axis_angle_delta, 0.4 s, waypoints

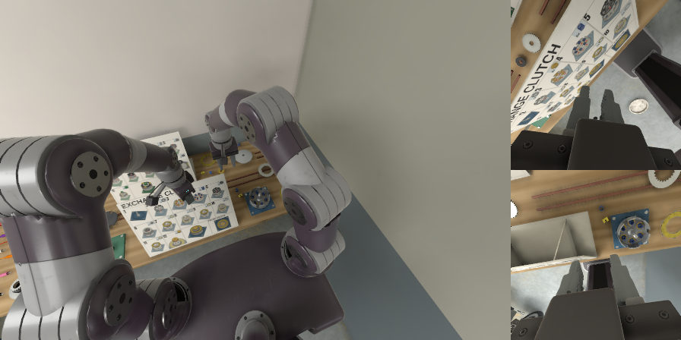R 461 -69 1166, -1 1 -100, 0 -100 -1, 40. L 367 104 1159, -1 1 -100, -88 -48 1, 19. Base. Camera 10 -28 1755, 54 -19 -82, -34 -94 0

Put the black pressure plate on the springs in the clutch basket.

right position: 0.0 0.1 0.0
left position: 0.0 0.1 0.0; rotation: -1.00 0.08 0.01 0.1
base: 3.3 8.7 0.0
